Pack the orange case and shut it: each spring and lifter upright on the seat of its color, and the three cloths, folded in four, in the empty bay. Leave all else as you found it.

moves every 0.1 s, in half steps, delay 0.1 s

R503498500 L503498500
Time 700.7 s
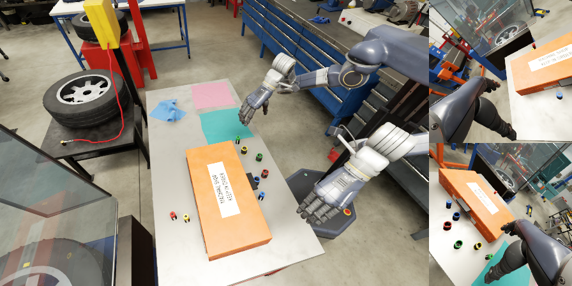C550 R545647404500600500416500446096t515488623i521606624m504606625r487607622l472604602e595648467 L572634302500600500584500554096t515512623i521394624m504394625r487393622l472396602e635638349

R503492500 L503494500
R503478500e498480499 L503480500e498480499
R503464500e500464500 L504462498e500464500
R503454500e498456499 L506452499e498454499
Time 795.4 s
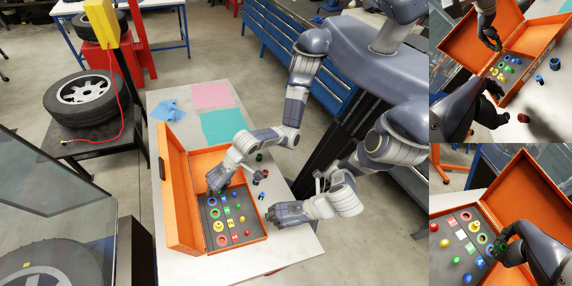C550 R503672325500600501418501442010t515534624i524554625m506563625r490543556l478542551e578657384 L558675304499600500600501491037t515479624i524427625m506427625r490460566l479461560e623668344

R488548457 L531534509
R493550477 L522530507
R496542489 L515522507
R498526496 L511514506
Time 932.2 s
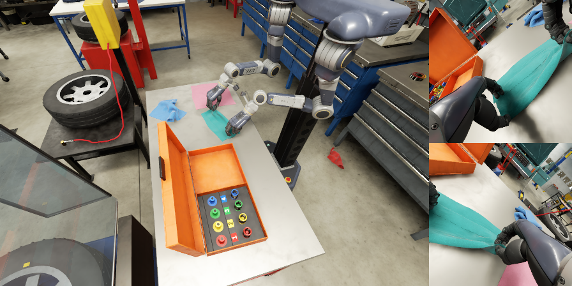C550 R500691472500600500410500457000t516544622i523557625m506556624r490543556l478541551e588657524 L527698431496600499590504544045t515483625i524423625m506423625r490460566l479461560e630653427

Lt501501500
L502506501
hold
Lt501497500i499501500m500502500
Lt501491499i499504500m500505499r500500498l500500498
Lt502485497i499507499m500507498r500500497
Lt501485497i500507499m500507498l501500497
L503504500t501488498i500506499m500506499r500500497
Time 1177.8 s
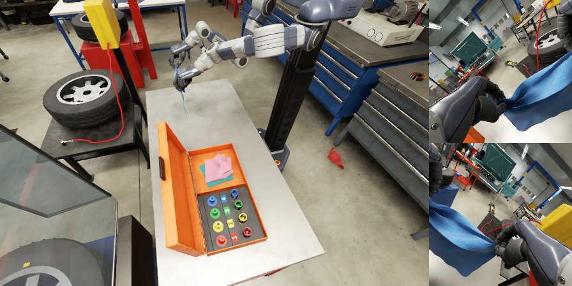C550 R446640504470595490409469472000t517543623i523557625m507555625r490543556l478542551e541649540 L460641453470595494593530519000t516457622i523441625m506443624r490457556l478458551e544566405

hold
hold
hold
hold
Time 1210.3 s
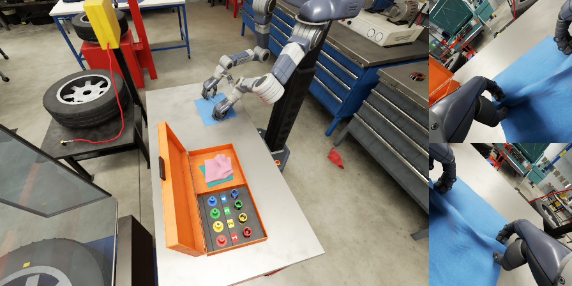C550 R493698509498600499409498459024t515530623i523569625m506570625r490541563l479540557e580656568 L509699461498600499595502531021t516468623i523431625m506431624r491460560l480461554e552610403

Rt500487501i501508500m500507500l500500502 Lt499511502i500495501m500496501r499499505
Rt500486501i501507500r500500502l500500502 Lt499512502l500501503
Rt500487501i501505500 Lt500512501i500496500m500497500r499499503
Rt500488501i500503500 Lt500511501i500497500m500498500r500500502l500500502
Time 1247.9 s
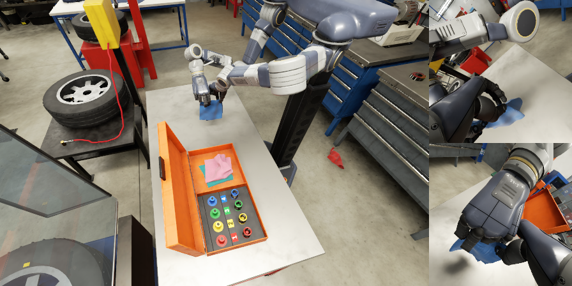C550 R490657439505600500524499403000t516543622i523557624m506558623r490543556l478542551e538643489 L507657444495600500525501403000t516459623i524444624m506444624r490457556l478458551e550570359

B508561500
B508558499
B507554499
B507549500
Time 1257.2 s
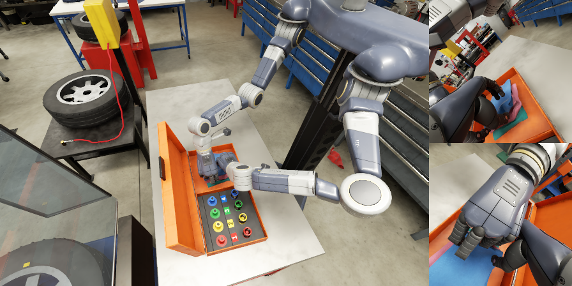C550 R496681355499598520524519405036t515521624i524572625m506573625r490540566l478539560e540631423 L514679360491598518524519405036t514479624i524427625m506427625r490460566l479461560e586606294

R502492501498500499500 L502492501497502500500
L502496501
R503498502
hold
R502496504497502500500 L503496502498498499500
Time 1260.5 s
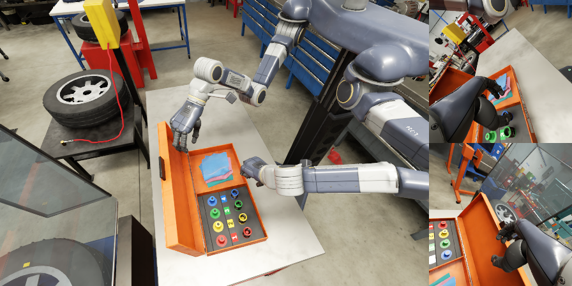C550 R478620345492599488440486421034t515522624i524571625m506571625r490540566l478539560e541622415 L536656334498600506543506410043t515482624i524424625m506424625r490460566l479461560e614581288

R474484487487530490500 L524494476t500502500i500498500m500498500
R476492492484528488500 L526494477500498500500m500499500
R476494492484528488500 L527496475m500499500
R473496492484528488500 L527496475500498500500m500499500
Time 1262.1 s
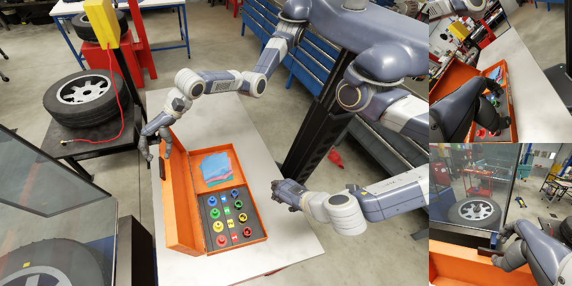C550 R455621334502587452400498493034t515522624i524571625m506571625r490540566l478539560e536607409 L558654312497600506548506413054t514488624i524419625m507419625r490460566l479461560e639578295

R503524500 L508498493
R504510501
L503498502
hold
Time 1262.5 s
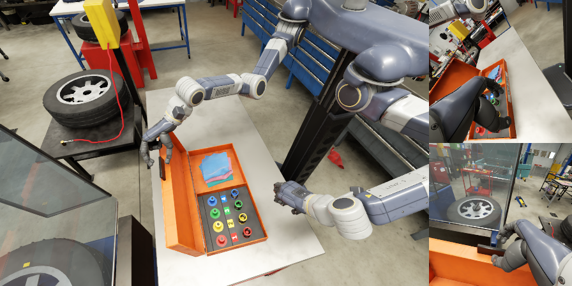C550 R455625333501587452400498493034t515522624i524571625m506571625r490540566l478539560e537609410 L559654310497600506549506413054t514488624i524418625m507419625r490460566l479461560e640578296

hold
hold
R502498504
hold
L502498504
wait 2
L500498503
hold
R503500502t500505499i499498499m500498499l501500499
R503504502t500503500i500497500m500497500l501500500
R505506504t500504500i500498500m500498500
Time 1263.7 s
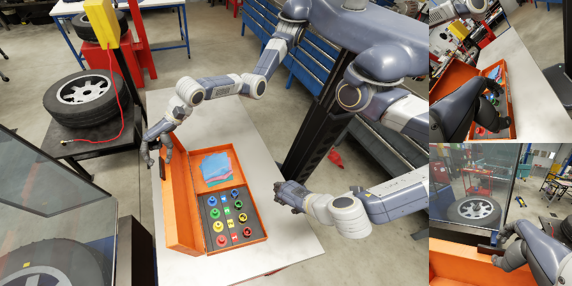C550 R455625333501587452400498493033t515523624i524571625m506571625r490540566l478539560e537610410 L559654311497600506548506413054t514488624i524418625m507419625r490460566l479461560e640578296

R505508504t501510498i500495499m500495499r500500497l500500498
R506508502t500503500i500496500m500496500r501500500l500499500
R506508502t500502500i500499500m500498500r501500500l500499500
R504506501t500507499i499496500m500496499r500500499l500500499
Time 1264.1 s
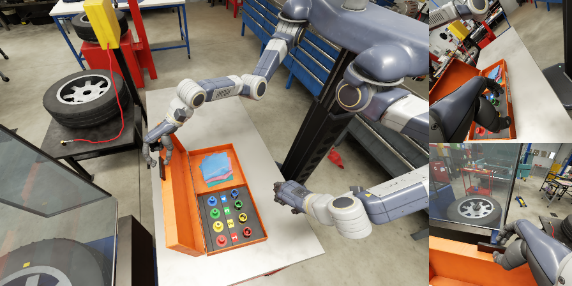C550 R456627333501588452400498493020t516531623i524566624m506566624r490540564l479539558e537611410 L559654311497600506548506413054t514488624i524418625m507419625r490460566l479461560e640578296

R503506502t500502501i500497501m500496501r499500501l500501501
R503504502m500497501
R503502502t500499500i501500500m500501500
Rt500499500i500499500m500499500
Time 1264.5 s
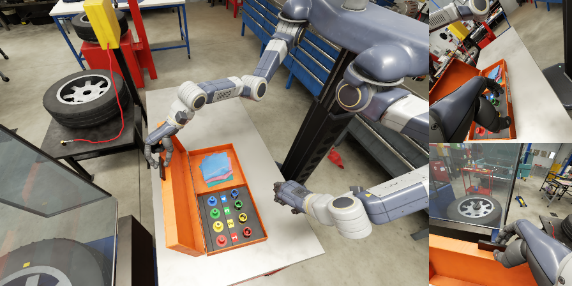C550 R456629333501588452400498493015t515533624i524563626m506562625r490540566l478539559e538612410 L559654311497600506548506413054t514488624i524418625m507419625r490460566l479461560e640578296

Ri500499500
hold
hold
R512496507498500503500
R525492510497500508500
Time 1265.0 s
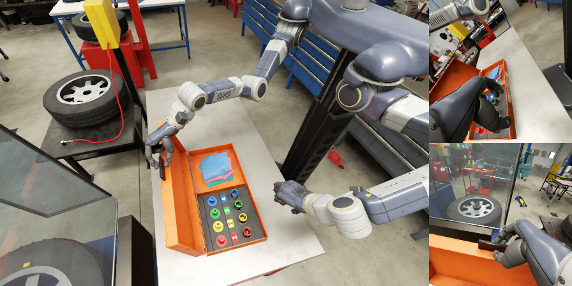C550 R456629333501588452400498493015t515532624i524562626m506561625r490540566l478539560e538612410 L559654311497600506548506413054t514488624i524418625m507419625r490460566l479461560e640578296

R541488512496498512500
R550486514496496515500
R555488515496494515500i500498499
R555490515496494515500
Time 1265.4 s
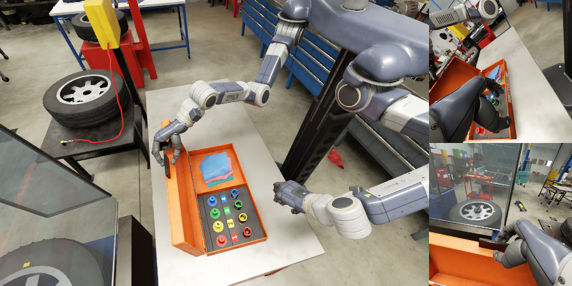C550 R463627335495586449401489492016t515532624i524563626m506563626r490540566l478539560e544622412 L559654311498600506548506413054t514488624i524418625m507419625r490460566l479461560e640578296

R553494513496496515500m501498499e540546514
R551496512496496515500i500498499
R553498513498496516500
R553500513498496516500i499498500m500498499
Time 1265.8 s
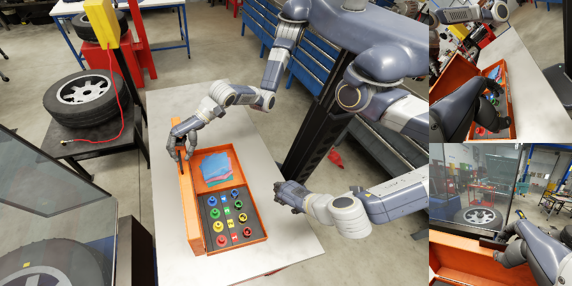C550 R474626337487583446403477489015t515532624i524562625m507562626r490540566l478539560e553633415 L559654311498600506549506413054t514488624i524418625m507419625r490460566l479461560e640578296

R553502513496494515500i499498500
R553504513496494515500m499499499
R551506512498496516500
R550510514498496516500
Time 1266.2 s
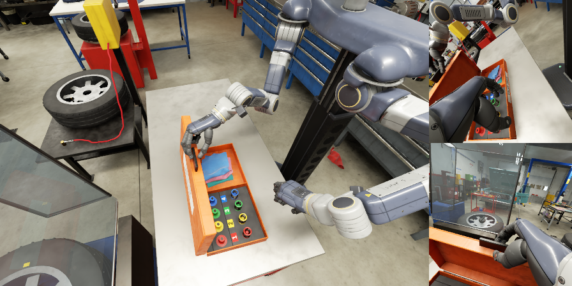C550 R485626340479580444407466486014t515532624i523561625m507561625r490540566l478539560e560641422 L559654311498600506548506413054t514488624i524418625m507419625r490460566l479461560e640578296

R551512512498496516500
R549514513498496516500i500499500
R549516513498496516500
R549518513498496516500m500500501
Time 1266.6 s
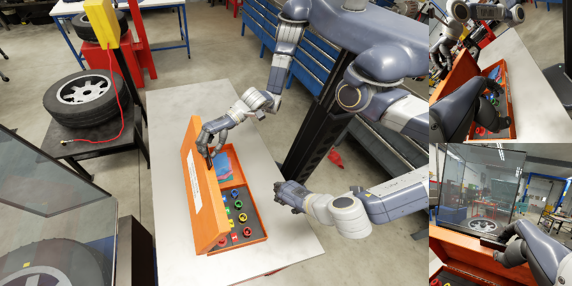C550 R496629342471576442412454484014t515532624i523561625m506561624r490540566l478539560e567648431 L559654311497600506548506413054t514488624i524418625m507419625r490460566l479461560e640578296

R549520513498496516500m500501501
R546522513498496516500t500499500i500501500
R544524512498498516500m500501500
R543524510500498516500t500498500i500503500m500502500
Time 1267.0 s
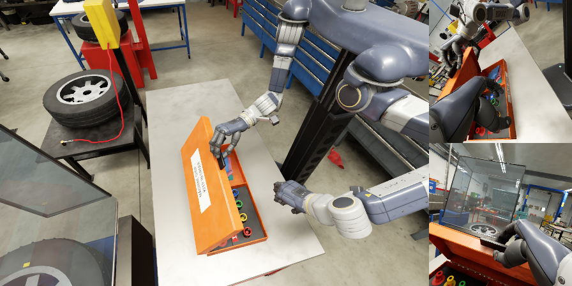C550 R506633344463571440419444483014t515532624i523561625m506562625r490540566l478539560e573654441 L559654311497600506548506413054t514488624i524418625m507419625r490460566l479461560e640578296

R538524510499496514500
R532520507499496512500
R524516508500498510500
R518510506499500507500
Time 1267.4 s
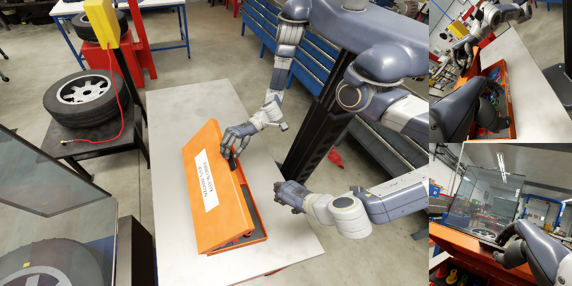C550 R514638346457566438426435481019t515529624i523564625m506564625r490540566l478539560e577656450 L559654311497600506548506413054t514488624i524418625m507419625r490460566l479461560e640578296

R509506505
hold
Rt500501500
hold
hold
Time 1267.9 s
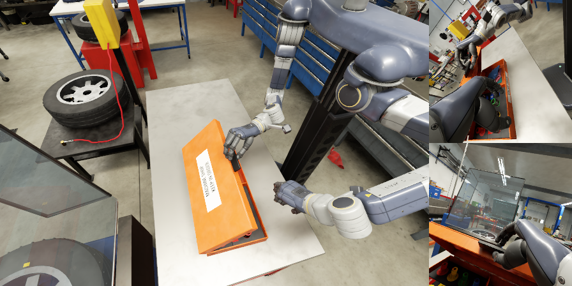C550 R516640346455565438428433481020t515529624i523564625m506564625r490540566l478539560e578657452 L559654311497600506548506413054t514488624i524418625m507419625r490460566l479461560e640578296

hold
hold
R499498502t500502500
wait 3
R508506506499498504500m500501500
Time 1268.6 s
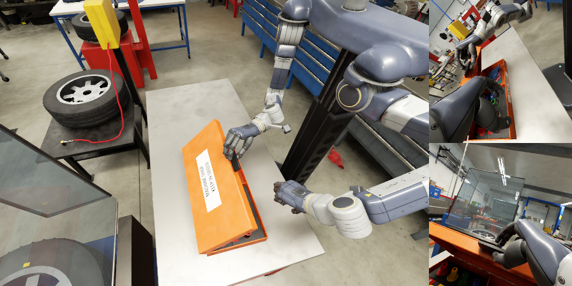C550 R515639346456565438428433481020t515529625i523564625m506564625r490540566l478539560e578657452 L559654311497600506548506413054t514488624i524418625m507419625r490460566l479461560e640578296

R517516508501496508500t500501499i500502500
R527524508501496511500m500501500
R531528509500496513500t500498500m500502500
R531532509500496513500
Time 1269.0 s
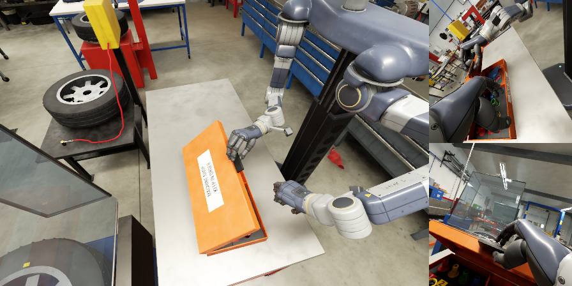C550 R519643347453562438433429479021t515529624i523565625m506565625r490540566l478539560e579657456 L559654311498600506548506413054t514488624i524418625m507419625r490460566l479461560e640578296

R531534509503498512500t499497500i500502500m500502500
R529536508503498512500t499498500
R528536507500498513500t499498500m500502500
R525536507500496513500
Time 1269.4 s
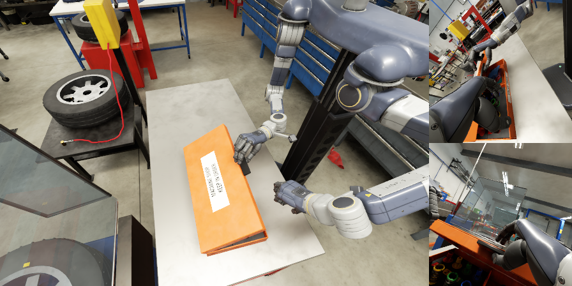C550 R525651348448559438441423477027t515525625i523567625m506567625r490540566l478539560e580658462 L559654311497600506548506413054t514488624i524418625m507419625r490460566l479461560e640578296

R523536506503496512500t500500499i500501500
R521538506505498509500
R519540505505498509500i500501500m500501500
R518540504505496509500
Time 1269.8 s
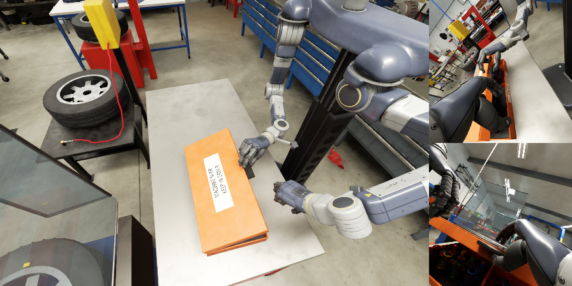C550 R530659349445556438448419473030t515523624i523568625m506568625r490540566l478539560e581658466 L559654311497600506548506413054t514488624i524418625m507419625r490460566l479461560e640578296

R516540505507498508500i500501500
R515540504507498508500t500502500
R513540503507498508500
R512536501505498507500
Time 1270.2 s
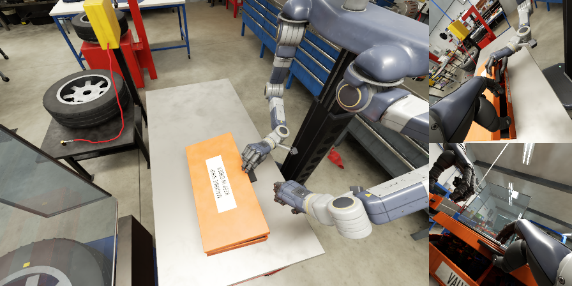C550 R533669350442555440454417468031t515523624i523569625m506569625r490540566l478539560e581658467 L559654311497600506548506413054t514488624i524418625m507419625r490460566l479461560e640578296

R509530502503500505500t500503500
R506522502505500504500
R503514502
R502506501502500501500t500503500
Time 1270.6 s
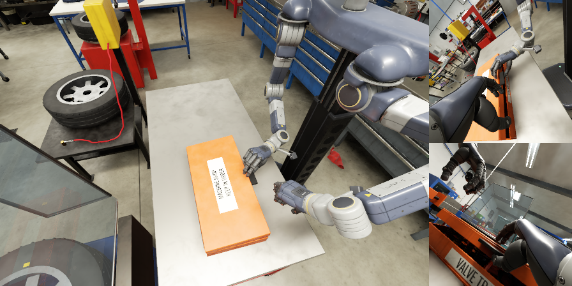C550 R535675350441555441457417465030t515524624i523569625m506569625r490540566l478539560e580658467 L559654311497600506548506413054t514488624i524418625m507419625r490460566l479461560e640578296

R502502501
hold
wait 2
R502502501t500503500
R503504500502498501500
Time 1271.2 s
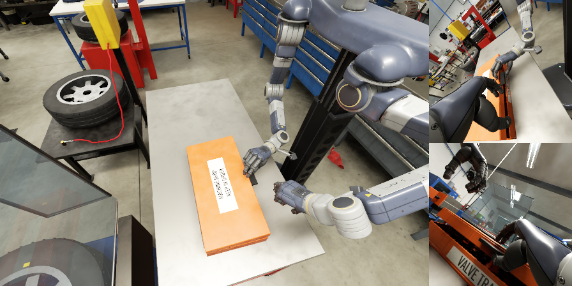C550 R535676350441555441457417465030t515524624i523569625m506569625r490540566l478539560e580658467 L559654311497600506548506413054t514488624i524418625m507419625r490460566l479461560e640578296

R503506500
R502508501502500501500
R502510501502500501500
R502508501502500501500
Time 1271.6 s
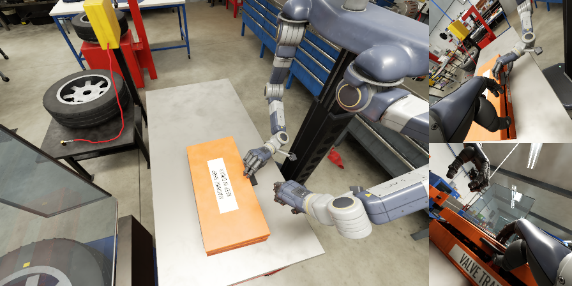C550 R535677349440555442458417464029t515525625i523569625m506569625r490540566l478539560e580658467 L559654311497600506548506413054t514488624i524418625m507419625r490460566l479461560e640578296

R502508501502500501500t500501500
R502508501503500502500
R502508501
R503508502
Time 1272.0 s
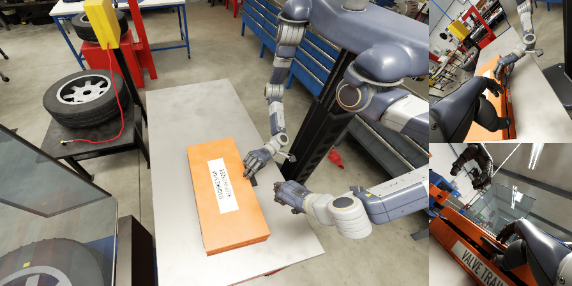C550 R535679349440555443459417462028t515526625i523569625m506569625r490540566l478539560e580658466 L559654311497600506548506413054t514488624i524418625m507419625r490460566l479461560e640578296

R503508502
R502510501t500499500
R502510501
R500512503503500500500
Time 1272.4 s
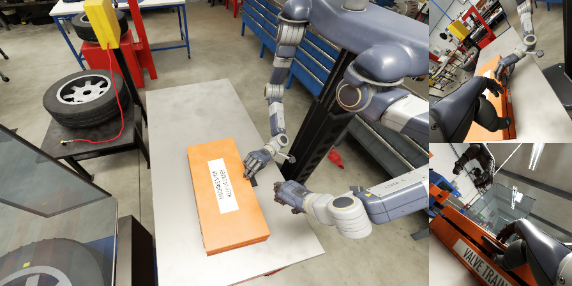C550 R535681349439555443460417462030t515526625i523570626m506570626r490540566l478539560e580658465 L559654311497600506548506413054t514488624i524418625m507419625r490460566l479461560e640578296

R500512503t500499500
R499514502i500497500
R499516502m500496500
R499518502i500496499m500495499
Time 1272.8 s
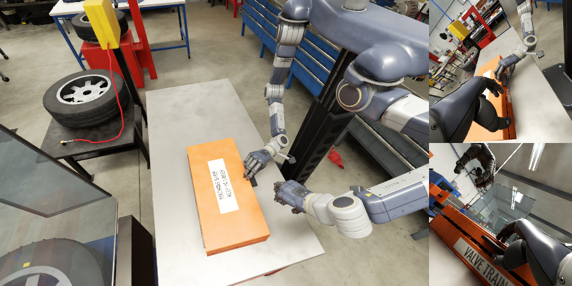C550 R536681349439555443460416462032t515525625i524572626m506572626r490540566l478539560e580658465 L559654311497600506548506413054t514488624i524418625m507419625r490460566l479461560e640578296

R499520502i500495499
R499520502i500494499m500494499
R499518502m500493499
Ri500494499m500493499
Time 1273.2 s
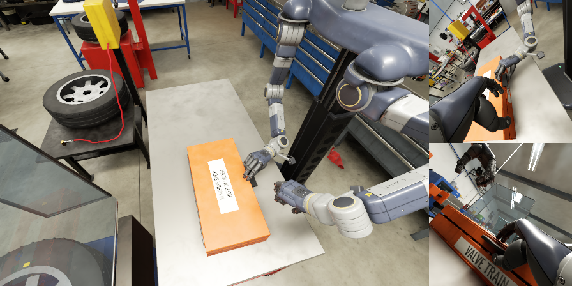C550 R536682349439554443460416463033t515524625i524572626m506572626r490540566l478539560e580658465 L559654311497600506548506413054t514488624i524418625m507419625r490460566l479461560e640578296

R499514502i500494499m500493499
Ri500494499m500493499
hold
R499510502m500493498
R499506502i499495499
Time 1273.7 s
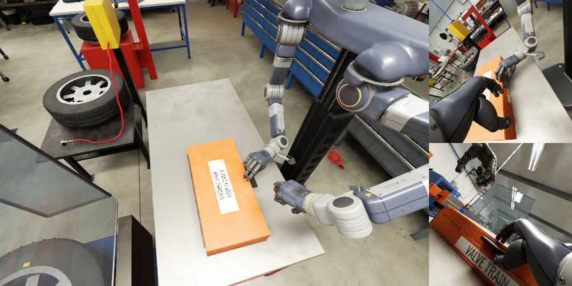C550 R536683349439554443460416463030t515524625i524569625m507570626r490540566l478539560e580658465 L559654311497600506548506413054t514488624i524418625m507419625r490460566l479461560e640578296

R499502502
R500500503
R502498504i499497500
R502496504
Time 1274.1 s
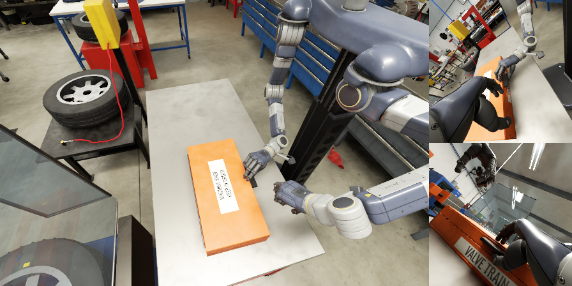C550 R535682349439555443460417462029t515523625i524567625m507568625r490540566l478539560e580658465 L559654310498600506548506413054t514488624i524418625m507419625r490460566l479461560e640578296

Ri500499500m499497499
hold
Rt500503499m499498500
Ri499500500m500499500
Ri500501500
R500496503t500503499m501500500
R500494503i500501500m500501500
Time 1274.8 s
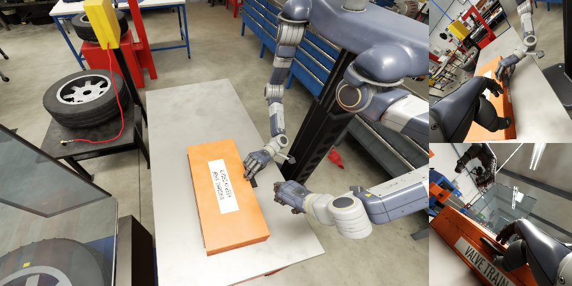C550 R535682349439556443460417461029t515523624i523568625m506567625r490540566l478539560e580658465 L559654311497600506548506413054t514488624i524418625m507419625r490460566l479461560e640578296

R500492503t500503500i500501500
R500492503t500504500i500501500m500502500
R502490504
R503490502
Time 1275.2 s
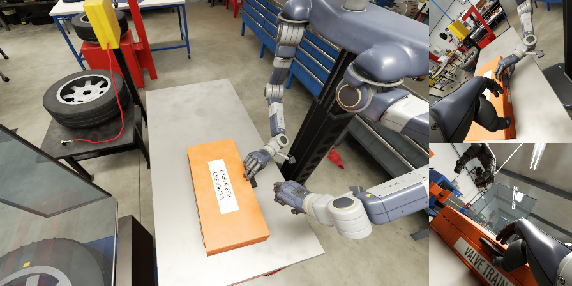C550 R535681349439556443460417461032t516521625i523569625m506568625r490540566l478539560e580658466 L559654310498600506548506413054t514488624i524418625m507419625r490460566l479461560e640578296

R502490501t499507499m500501500
R502500504t498508499
R502500504t498510499
Rt498510499
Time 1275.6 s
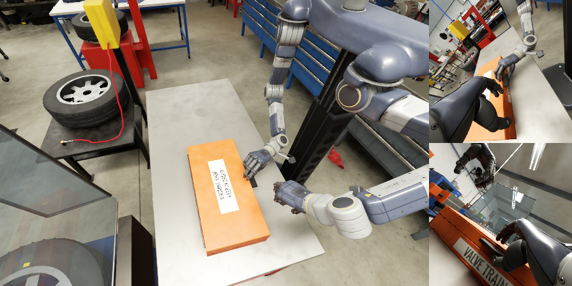C550 R535681349439555443460417462032t516522625i523569625m506569625r490540566l478539560e580658466 L559654311498600506548506413054t514488624i524418625m507419625r490460566l479461560e640578296

Rt498509499
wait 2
R500496503t498508498i500502500m500502500 Lt501501500i500499500m500499500
Rt498505498i500505500m500504500 Lt501502500i500498500m500498500
R503498505i500504500
R507498508t498502499i500504500m500504500 Lt500503500i500498500m500497500
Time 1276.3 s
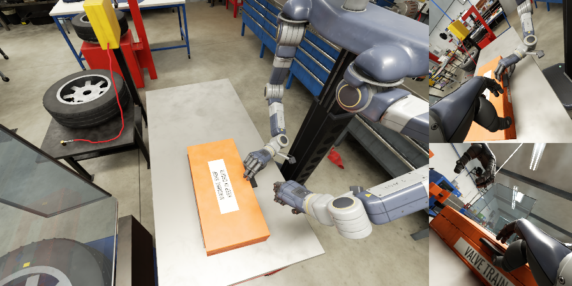C550 R535681349439555443460417462034t515523624i524572625m506572625r490540566l478539560e580658465 L559654310497600506548506413056t515489624i524417625m507418625r490460566l479461560e640578296

R513500515t498500500i500503500m500504500
R520500520t499497500i500504500m500504500 Lt500503500i500498500m500497500
R527500527t499494500i500504500m500504500
R531500532t500494500 Lt500503500i500497500m500498500
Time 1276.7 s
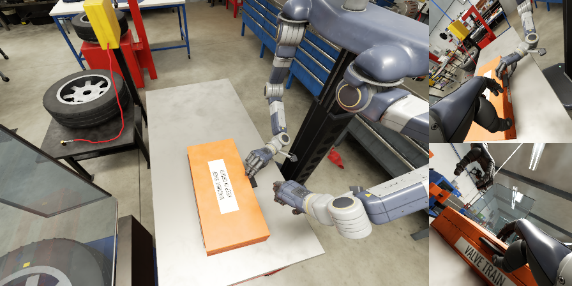C550 R538681352439556443460417462039t514522624i524576625m506577625r490540566l478539560e580658468 L559654311497600506548506413061t515491624i524415625m507415625r490460566l479461560e640578296

R530494533502500497500t501492500i500504500m500504500 Lt500502500
R524482534504500495500 Lt500502500i500497500m500498500
R516466535507502491500t501493500i500505500m500505500
R509454535510504487500i500503500m500503500 Lt500502500i500498500m500497500
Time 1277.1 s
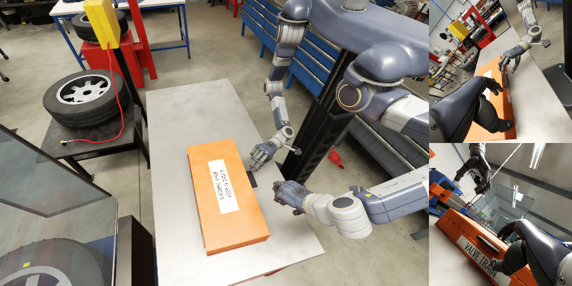C550 R544678359441559445457419460051t514514624i524580625m506581625r490540566l478539560e581657475 L559654311497600506548506413066t515494624i524412625m507413625r490460566l479461560e640578296

R503446535513504487500t501494500i500506500m500505500 Lt500502500
R501446534513504487500t501497500i500503500m500503500 Lt500503500i500498500m500498500
R503446535511504486500t500494500i500506500m500506500
R503446535511504486500t500497500i500502500m500503500 Lt500502500i500498500m500498500
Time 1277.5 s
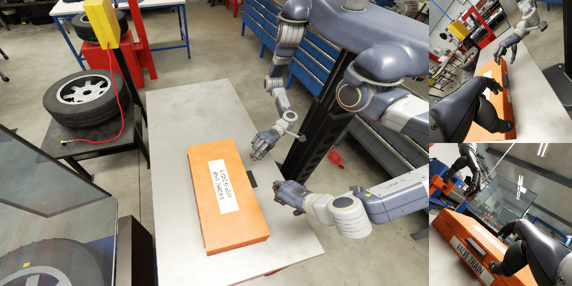C550 R545668367446569452448428455062t515508624i524586625m506585625r490540566l478539560e582656482 L559654311497600506548506413071t515496625i524410625m507410625r490460566l479461560e640578296

R502452530513504487500t500495500i500505500m500505500
R502460524510504490500i500502500m500502500 Lt500501500
R502470520508504493500t500496500i500504500m500503500 Lt500501500
R500478516504502495500i500502500
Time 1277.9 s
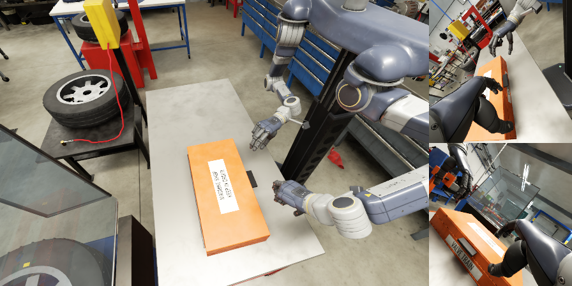C550 R545658373452577459440437451071t515504624i524590625m507590625r490540566l478539560e583655484 L559654311497600506548506413073t515497625i524409625m507409625r490460566l479461560e640578296

R500488510502500497500
hold
hold
R502500501
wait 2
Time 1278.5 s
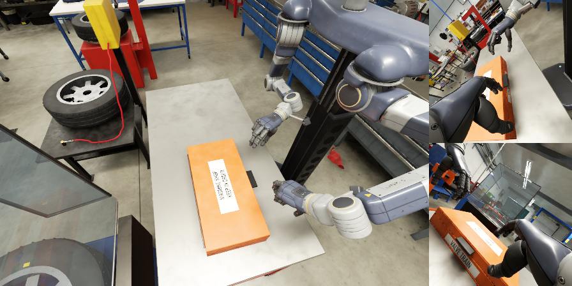C550 R545656374453579461439439450075t515502624i524592625m507591625r490540566l478539560e583655484 L559654311497600506548506413074t515498625i524409625m507409625r490460566l479461560e640578296

hold
R503500502
hold
hold
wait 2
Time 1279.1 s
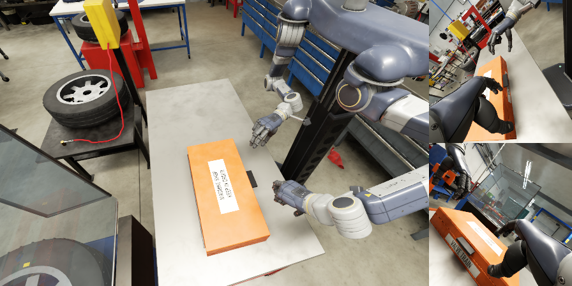C550 R546656374453579461439439450075t515502624i524592625m507591625r490540566l478539560e583655484 L559654311497600506548506413074t515498625i524409625m507409625r490460566l479461560e640578296

hold
hold
hold
hold
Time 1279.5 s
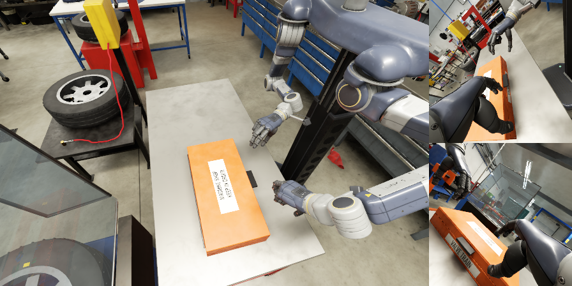C550 R546656374453579461439439450075t515502624i524592625m507591625r490540566l478539560e583655484 L559654311497600506548506413074t515498625i524409625m507409625r490460566l479461560e640578296

done
